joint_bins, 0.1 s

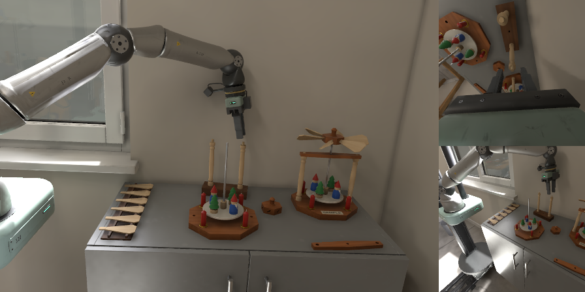R joints -38 53 -8 49 -2 71 49, 647 380 216, 20 -6 -98, 26 97 0, 36. Torso joints 524. Camera 522 -693 492, 5 96 -29, 100 -4 5

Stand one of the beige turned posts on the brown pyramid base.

128 128 128 128 128 128 128 83 128
